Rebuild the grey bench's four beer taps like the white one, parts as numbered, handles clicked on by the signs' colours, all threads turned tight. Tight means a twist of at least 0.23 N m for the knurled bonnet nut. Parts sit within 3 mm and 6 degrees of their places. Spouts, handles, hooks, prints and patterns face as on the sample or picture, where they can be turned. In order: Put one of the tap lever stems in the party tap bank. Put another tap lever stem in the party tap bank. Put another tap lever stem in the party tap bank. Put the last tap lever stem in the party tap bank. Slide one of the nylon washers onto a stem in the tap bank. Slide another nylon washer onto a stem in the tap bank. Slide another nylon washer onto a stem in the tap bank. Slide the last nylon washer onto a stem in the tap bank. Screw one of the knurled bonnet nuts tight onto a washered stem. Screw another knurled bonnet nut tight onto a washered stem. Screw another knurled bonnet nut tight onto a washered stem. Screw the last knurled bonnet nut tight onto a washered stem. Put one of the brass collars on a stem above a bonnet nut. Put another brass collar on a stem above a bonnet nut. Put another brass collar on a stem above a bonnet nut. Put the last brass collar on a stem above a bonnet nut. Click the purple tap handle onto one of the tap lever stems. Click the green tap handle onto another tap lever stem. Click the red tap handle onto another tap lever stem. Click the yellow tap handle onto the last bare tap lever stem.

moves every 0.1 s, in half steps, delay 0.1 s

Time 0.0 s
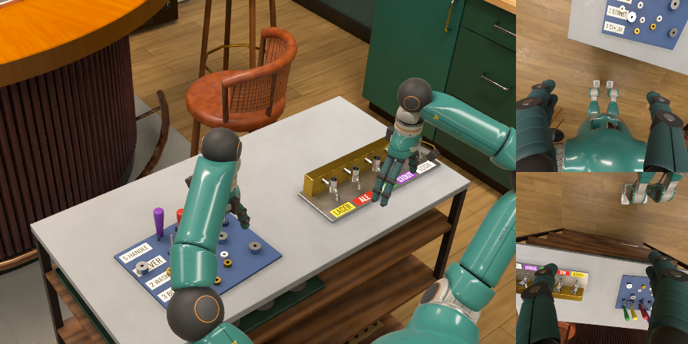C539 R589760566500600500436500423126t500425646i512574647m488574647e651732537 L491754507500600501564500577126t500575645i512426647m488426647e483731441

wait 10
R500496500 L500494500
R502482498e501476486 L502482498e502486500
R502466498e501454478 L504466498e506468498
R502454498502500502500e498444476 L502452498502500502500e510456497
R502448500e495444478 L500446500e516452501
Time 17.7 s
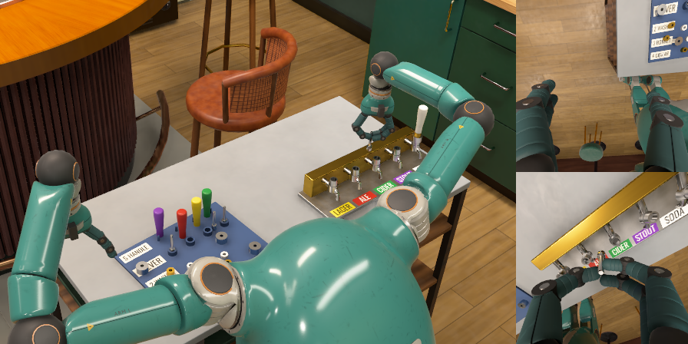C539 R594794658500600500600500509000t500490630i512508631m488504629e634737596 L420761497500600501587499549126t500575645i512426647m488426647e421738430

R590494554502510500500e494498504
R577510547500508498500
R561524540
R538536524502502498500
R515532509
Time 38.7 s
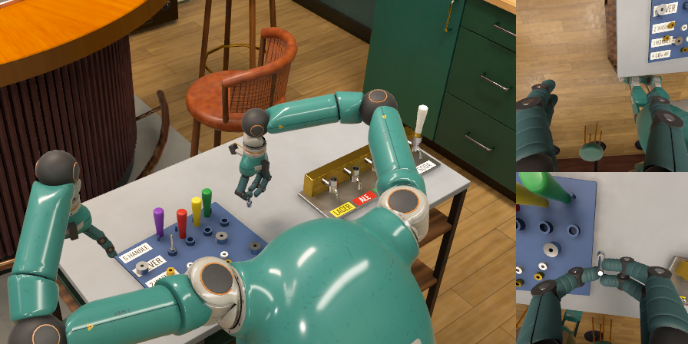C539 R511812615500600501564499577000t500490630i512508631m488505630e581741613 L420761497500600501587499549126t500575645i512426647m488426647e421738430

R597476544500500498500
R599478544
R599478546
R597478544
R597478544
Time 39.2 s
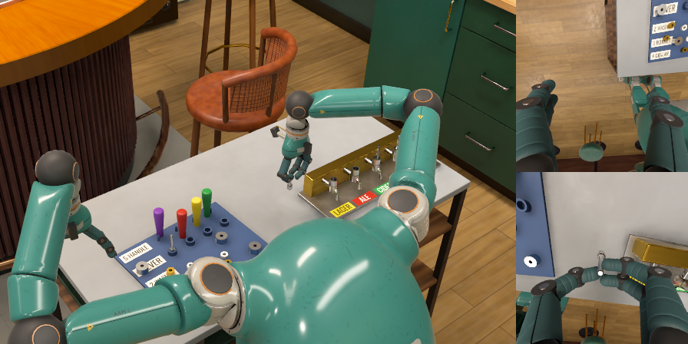C539 R538806627500600501564499577000t500490630i512508631m488504630e607738610 L420761497500600501587499549126t500575645i512426647m488426647e421738430

R597476544e572488467
R599476544e566488466
R597476544e560494466
R597478544e554496467
R597480544500500498500e546498469
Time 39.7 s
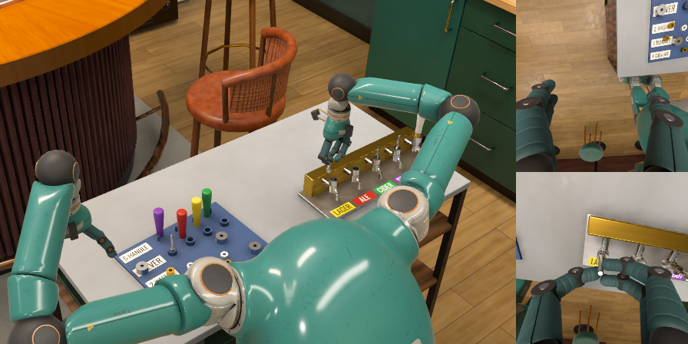C539 R568799640500600500564500577000t500490630i512508631m488504630e630736599 L420761497500600501587499549126t500575645i512426647m488426647e421738430

R589486540
R576496533
R550510523
R527520512
R510514505
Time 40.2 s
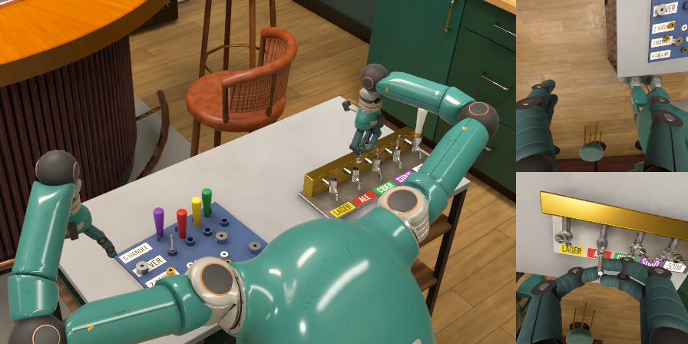C539 R585799647501600500564499577000t500490630i512508631m488504630e637736594 L420761497500600501587499549126t500575645i512426647m488426647e421738430

R502504502
hold
hold
hold
R492504503498500500500
R486510505
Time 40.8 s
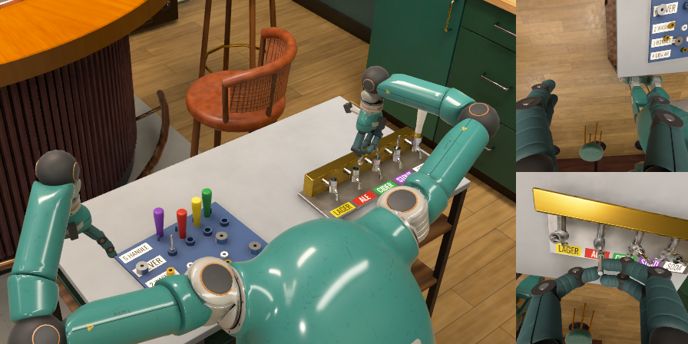C539 R585801647501600500564500577000t500490630i512508631m488504630e636737594 L420761497500600501587500549126t500575645i512426647m488426647e421738430

R488514505498500502500
R494512502498500502500
R498510500
R498510500
R498510500
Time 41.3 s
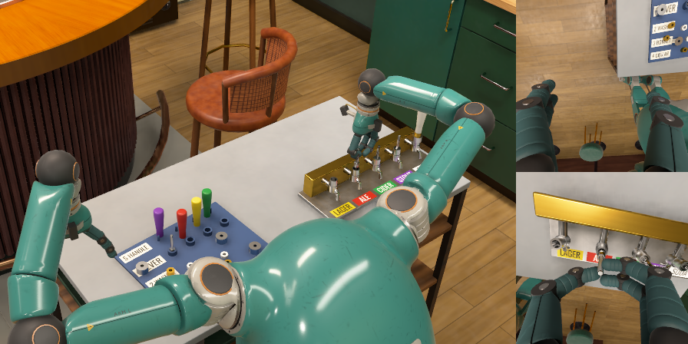C539 R583804648500600499564501577000t500490630i512508631m488504630e635738596 L420761497500600501587500549126t500575645i512426647m488426647e421738430

R500510500
R500508500
R500508500
hold
hold
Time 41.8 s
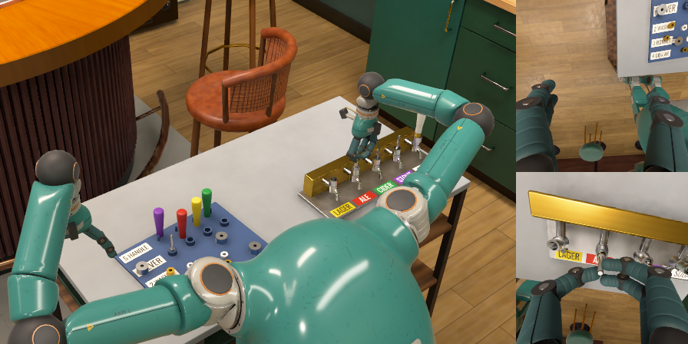C539 R583806648500600499564501577000t500490630i512508631m488504630e635738596 L420761497500600501587500549126t500575645i512426647m488426647e421738430

hold
R500508500
R500516500
R500518500
R500514500t500502499i500497498
Rt500501500i500499500
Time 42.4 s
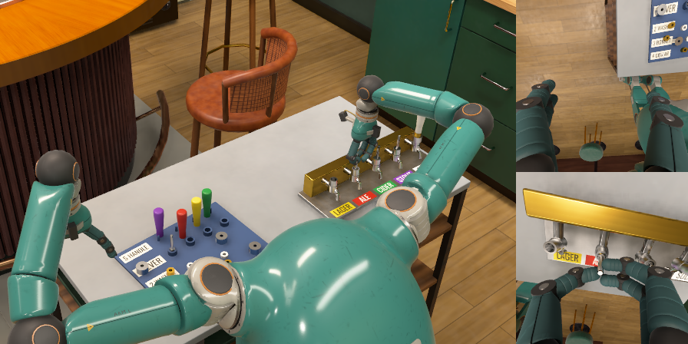C539 R583809648500600499564501577000t500490630i512508631m488504630e635739596 L420761497500600501587500549126t500575645i512426647m488426647e421738430

Rt500499500i500501500m500501500
Rt500498500i500502500m500503500
Rt500496500i500504500m500504500
Rt500495500i500505500m500505500
Rt500494500i500508500m500510501
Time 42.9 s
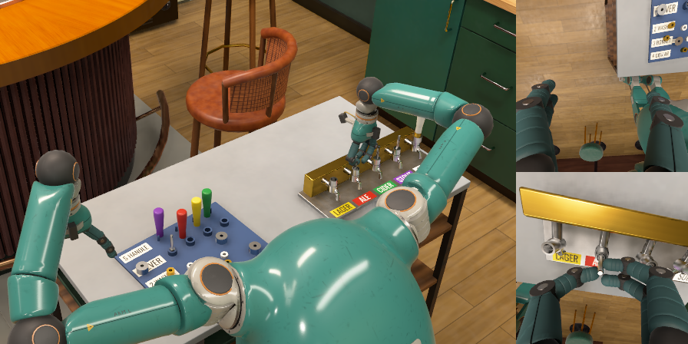C539 R583810648500600499564501577005t500487630i512511631m488507630e635739597 L420761497500600501587500549126t500575645i512426647m488426647e421738430

hold
hold
Rm500503500
hold
Rm500501500
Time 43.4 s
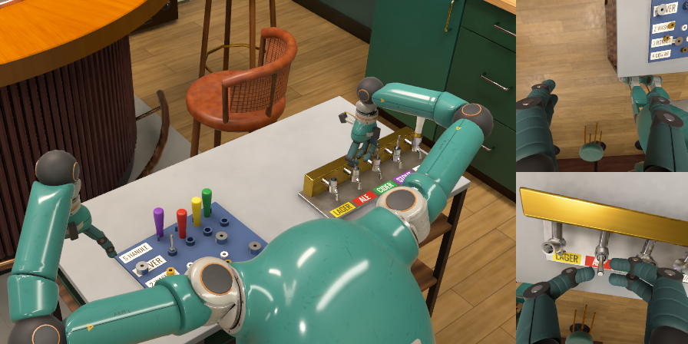C539 R583809648500600499564501577019t500482630i512518631m488517631e635739596 L420761497500600501587500549126t500575645i512426647m488426647e421738430

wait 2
R500482500
R498464498t500499500i500501500m500502500
R485456491
R467460480500502500500
R442476468500504500500t500499500
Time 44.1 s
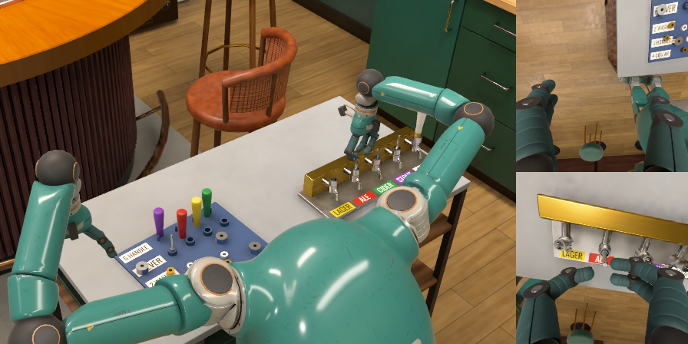C539 R581802647500600499564501577021t500481630i512518631m488518631e635738596 L420761497500600501587500549126t500575645i512426647m488426647e421738430

R421494457500504500500e467490520
R411504452500508500500
R409510450500510500500
R411514448498512500500
R409512448500514500500
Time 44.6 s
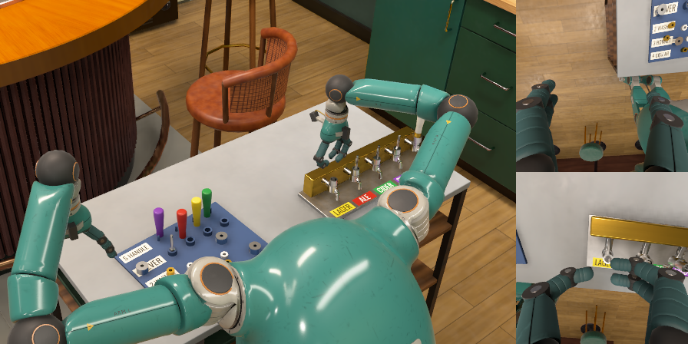C539 R556802633500600499570501571021t500480630i512519631m488519631e623737603 L420761497500600500587500549126t500575645i512426647m488426647e421738430

R409512450500514500500e434498528
R409512448500514500500e430496526
R409512448500514500500e425496523
R409512450500514502500
R411514450500514502500
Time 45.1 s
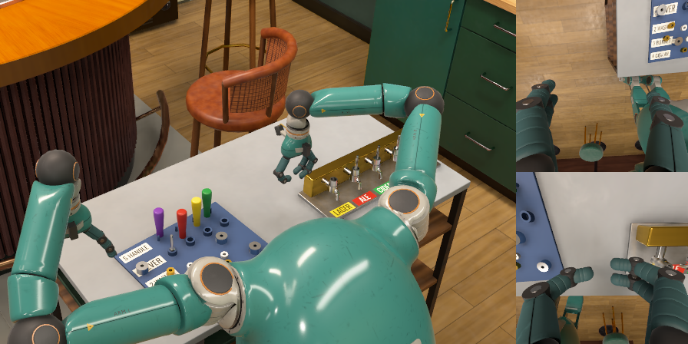C539 R533805621501600500578500562022t500480630i512519631m488519631e608736609 L420761497500600501587500549126t500575645i512426647m488426647e421738430

R409510450500514502500
R409512448500512500500
R409512448500512500500
R409512450500514500500e403500494
R411512450500514500500
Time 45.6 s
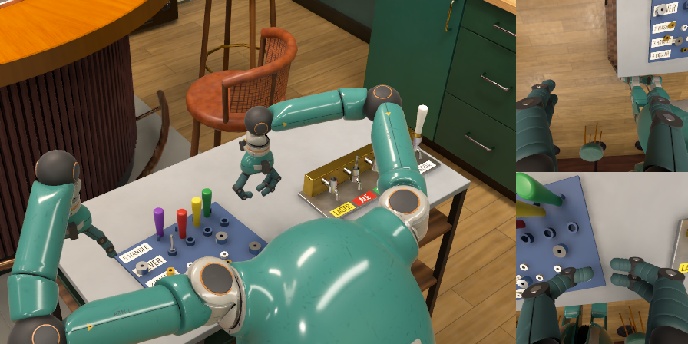C539 R505809606501600500586500551022t500480630i512519631m488519631e578738612 L420761497500600501587500549126t500575645i512426647m488426647e421738430

R411512448500514500500
R409512448500514502500
R409512450502512502500
R411512450502512500500
R411512450500512500500
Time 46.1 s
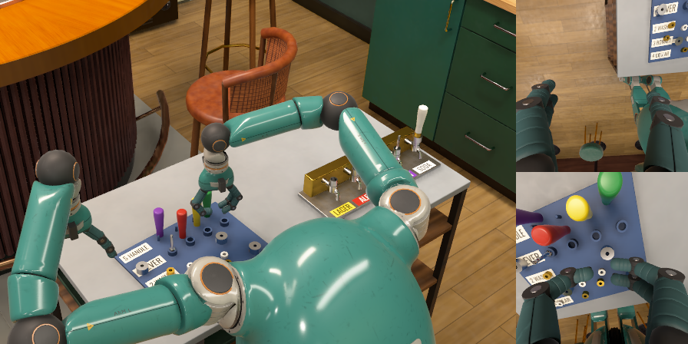C539 R482812593501600501591499541022t500480630i512519631m488519631e557740607 L420761497500600500587500549126t500575645i512426647m488426647e421738430

R413512449500508502500
R421512455500506502500
R431508462
R450506473
R467504482
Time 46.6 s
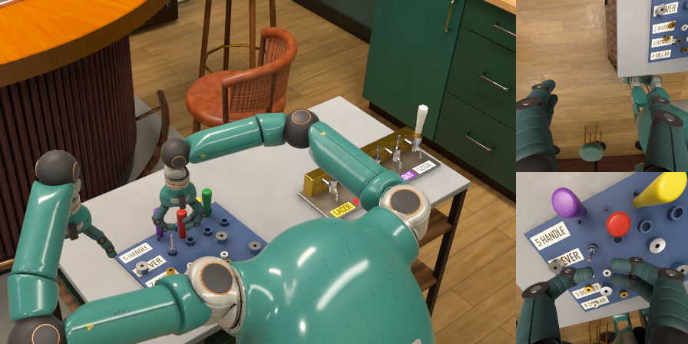C539 R461815581501600501594499535022t500480630i512519631m488519631e534745594 L420761497500600501587500549126t500575645i512426647m488426647e421738430

R485502491
hold
hold
R500500502
hold
R500508500
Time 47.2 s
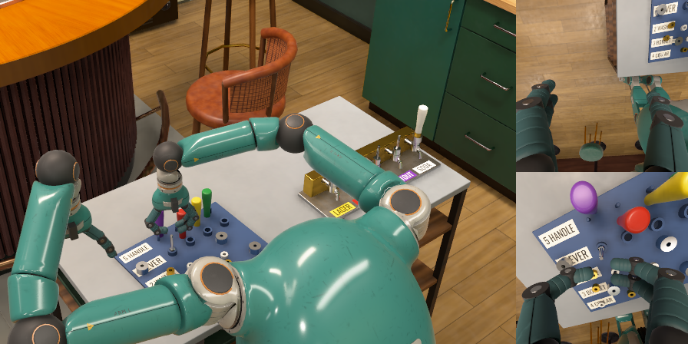C539 R458815580500600501594500535022t500480630i512519631m488519631e531746591 L420761497500600501587500549126t500575645i512426647m488426647e421738430

R500518500
R498528502
R498534502
R500534500
R500528500t500505500i500495500m500496500
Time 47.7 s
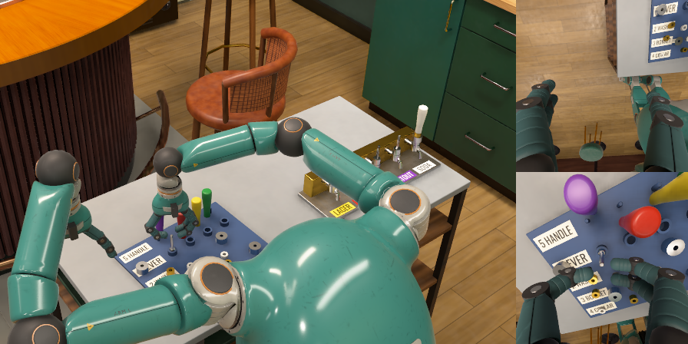C539 R457820580500600501594500535022t500480630i512519631m488519631e530749591 L420761497500600501587500549126t500575645i512426647m488426647e421738430

R500518500i500494500m500495500
R500510500t500505500m500495500
Rt500503500i500494499m500495500
R500502500t500503500i500494499m500495500
Rt500503500i500495500m500495500
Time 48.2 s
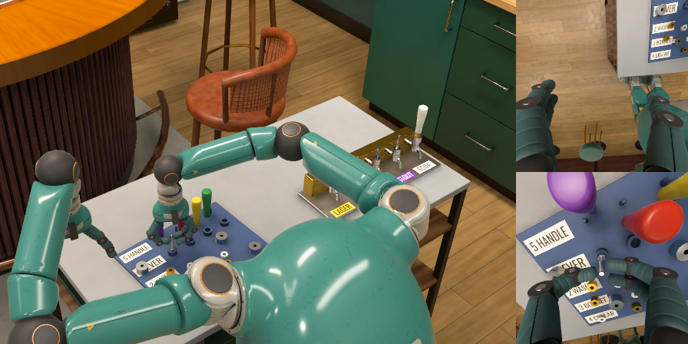C539 R457825580500600501594500535010t500486630i512512631m488513631e530752591 L420761497500600501587500549126t500575645i512426647m488426647e421738430

Rt500504500i500495500m500495500
Rt500504500i500495500m500495500
Rt500499500i500499500m500495500
Rt500501498i500498498m500500499
Rt500502498m500500499
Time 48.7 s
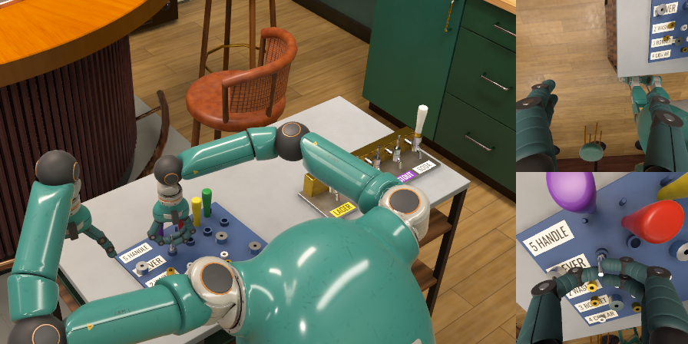C539 R458825580500600501594500535002t500488630i512508632m488506631e530752591 L420761497500600501587500549126t500575645i512426647m488426647e421738430

R500498500
R500488500t500503499i500496499m500499500
R500476500
R504464502
R512458505i500496498e513466509
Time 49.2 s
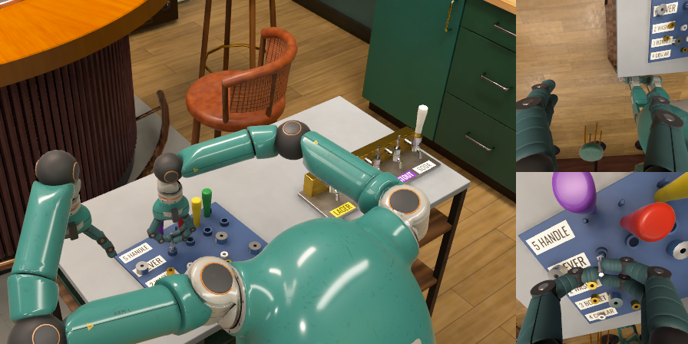C539 R458823580500600501594499535001t500489630i512508631m488506630e530750591 L420761497500600501587500549126t500575645i512426647m488426647e421738430

R535462518
R562472530
R579476541t500502499
R589482544
R591484546
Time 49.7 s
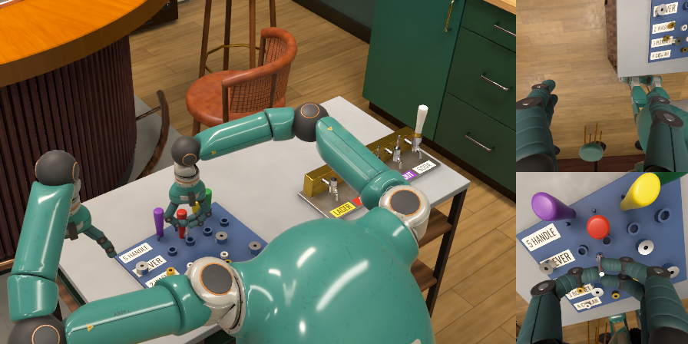C539 R470814586500600501594500535000t500489630i512508632m488506630e542742600 L420761497500600501587499549126t500575645i512426647m488426647e421738430

R591482546
R591482544
R591482546500502498500
R591482546e593482518
R591482546500500498500e591478510
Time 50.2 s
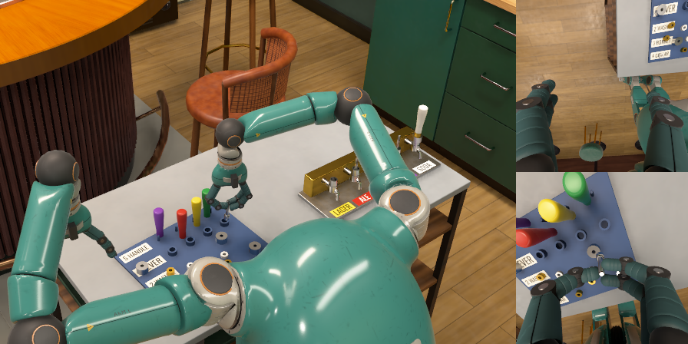C539 R498808600500600501594500534000t500489630i512507632m488506630e573737611 L420761497500600501587499549126t500575645i512426647m488426647e421738430

R591482544
R591484544
R591480546
R591482546
R591482546
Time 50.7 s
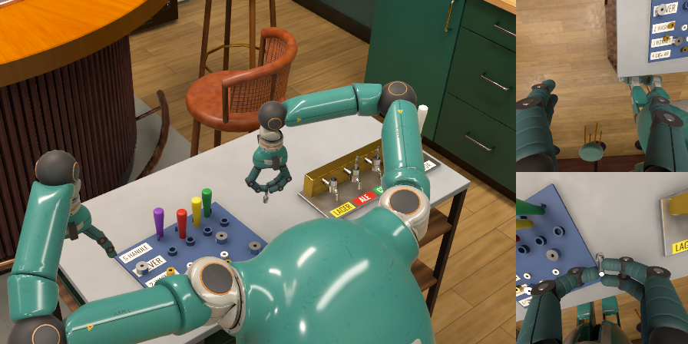C539 R523803612500600501594500534000t500489630i512507632m488506630e599734610 L420761497500600501587499549126t500575645i512426647m488426647e421738430

R591482546
R591482546e582492473
R591482544e574490469
R589482544
R589484544
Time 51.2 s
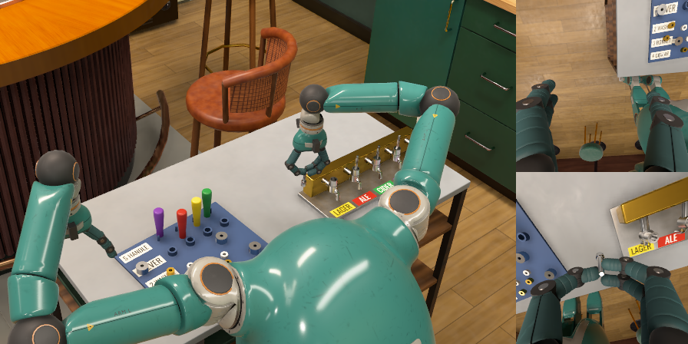C539 R548798624500600500594500535000t500489630i512507632m488506630e622733603 L420761497500600501587499549126t500575645i512426647m488426647e421738430

R579492541
R566502534
R543514521
R521518513
R508514505
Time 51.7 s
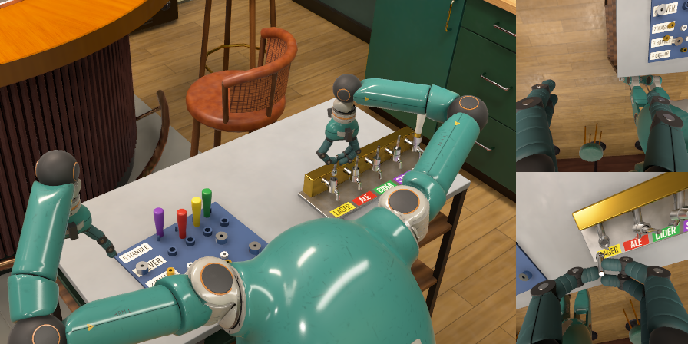C539 R565798632500600500594500535000t500489630i512507632m488506630e631735598 L420761497500600501587499549126t500575645i512426647m488426647e421738430

hold
hold
hold
R494504506504500496500
R493510510507500492500
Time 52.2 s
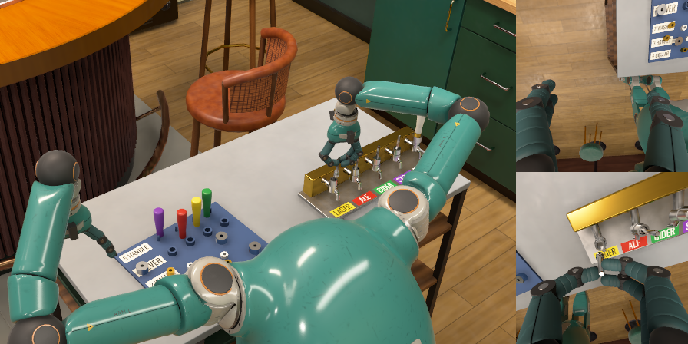C539 R566800633502600501594498535000t500489630i512507632m488506630e631735598 L420761497500600501587500549126t500575645i512426647m488426647e421738430

R493514510508500494500
R496514506504500496500
R500514504
R500512502
R498510500
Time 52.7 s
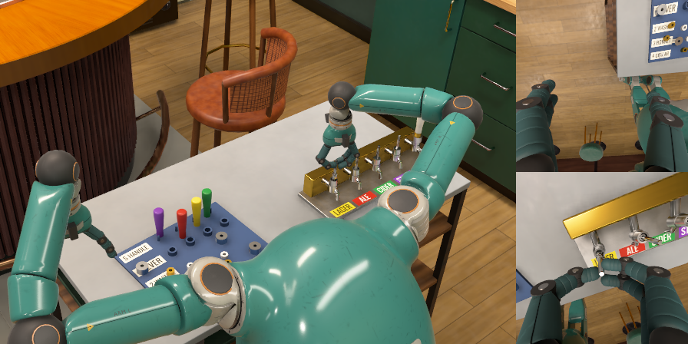C539 R566804635506600505594493534000t500489630i512507632m488506630e629736600 L420761497500600501587500549126t500575645i512426647m488426647e421738430

R498508500
R500508500
R500506500
R500504500
hold
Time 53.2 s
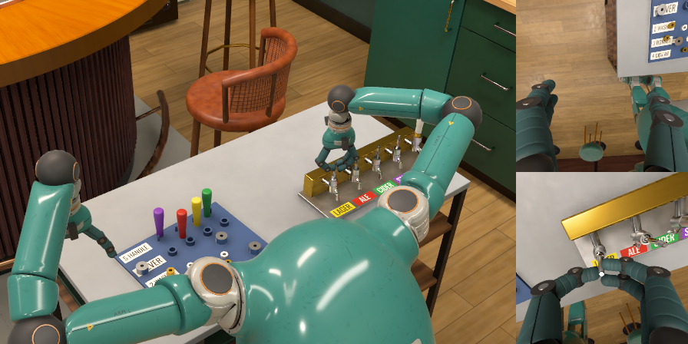C539 R565806635506600505594493534000t500489630i512507632m488506630e628737600 L420761497500600501587500549126t500575645i512426647m488426647e421738430

hold
hold
R500508500
R500516500
R500518500
R500512500t500501500i500497498
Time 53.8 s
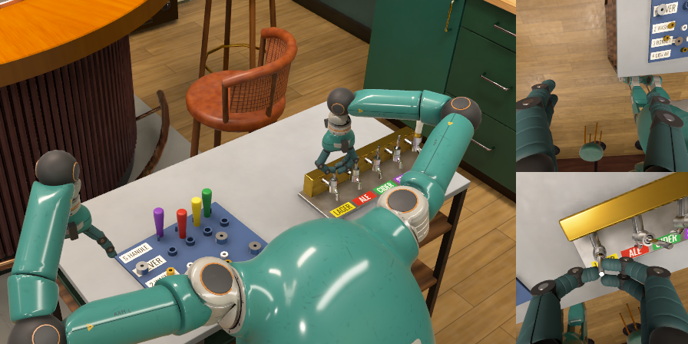C539 R565808635506600505594493534000t500489630i512507632m488506630e628737600 L420761497500600501587500549126t500575645i512426647m488426647e421738430

R500506500i500499499
Rt500499500i500501500m500501500
Rt500498500i500503500m500503500
Rt500496500i500504500m500504500
Rt500495500i500505500m500505500
Rt500494500i500508500m500509501
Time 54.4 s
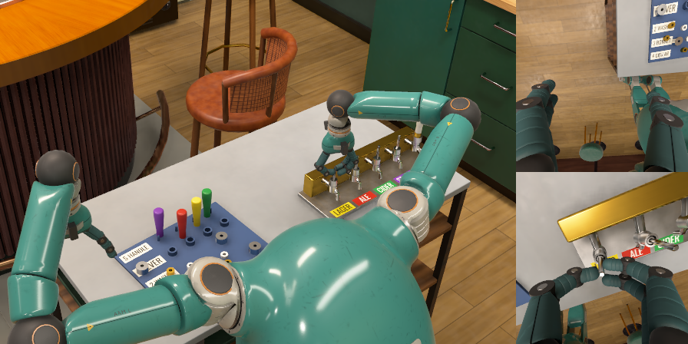C539 R565810635506600505594493534006t500486630i512510631m488508630e628738601 L420761497500600501587500549126t500575645i512426647m488426647e421738430

hold
Ri500504499
Rm500503500
hold
hold
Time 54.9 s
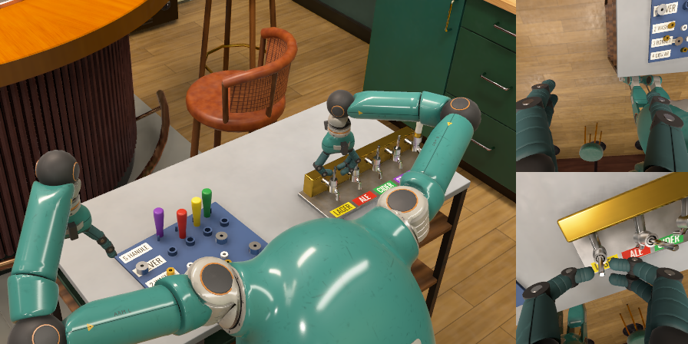C539 R565810635506600505594493534019t500481630i512517631m488517631e628738601 L420761497500600501587500549126t500575645i512426647m488426647e421738430

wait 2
R500482500
R498464498t500497500i500504500m500504500
R487458489e498482496
R475464480
R452484463
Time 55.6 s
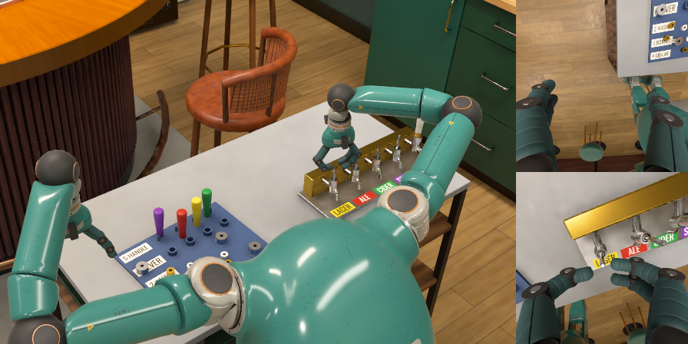C539 R564802634505600505594493534024t500479630i512520631m488520631e627735600 L420761497500600501587500549126t500575645i512426647m488426647e421738430

R433510448498498500500
R422524441
R420530439498498502500e438502528
R420532437498496504500e434504526
R420532437498496502500e428508527
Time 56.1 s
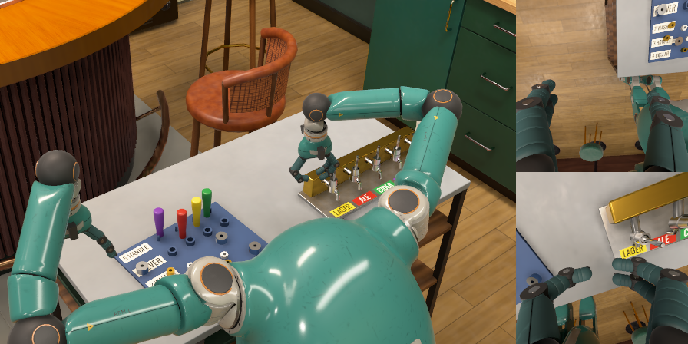C539 R546806621505600504593494536026t500478630i512521631m488521631e616735606 L420761497500600500587500549126t500575645i512426647m488426647e421738430

R420532439498496502500e421508525
R418532439498496504500
R420532439498496502500
R420530439498496502500
R420532439498498502500
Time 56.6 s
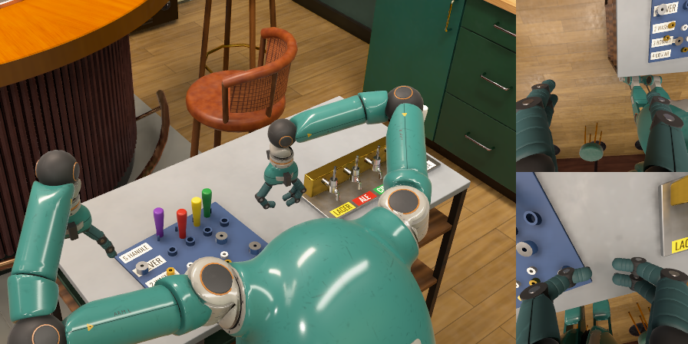C539 R524814604503600503592496539026t500478630i512521631m488521631e594738612 L420761497500600500587500549126t500575645i512426647m488426647e421738430

R420532439496498502500
R420532439496496504500e409518492
R422532441
R430528446500498502500
R441526454
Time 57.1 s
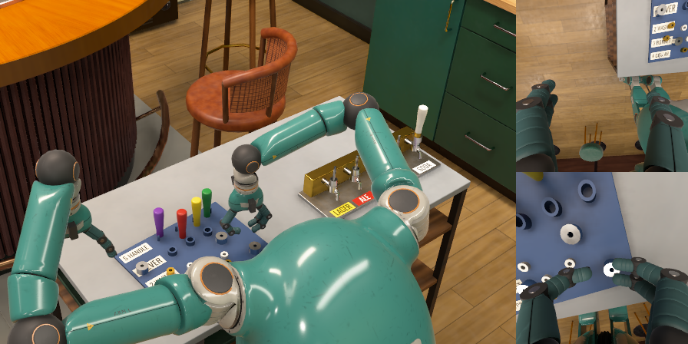C539 R501823588501600501591498542026t500478630i512521631m488521631e568744611 L420760497500600501587500549126t500575645i512426647m488426647e421738430

R456516467
R473510478
R487504489
R496502496
hold
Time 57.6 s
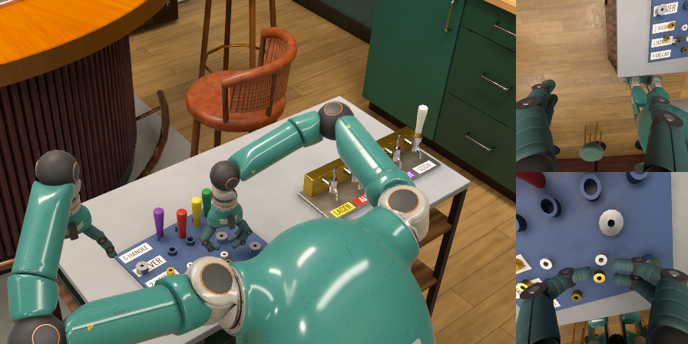C539 R491828579501600501591498542026t500478630i512521631m488521631e555748608 L420761497500600501587500549126t500575645i512426647m488426647e421738430

hold
R500508502
R500516504498500502500
R502524504
R502528502
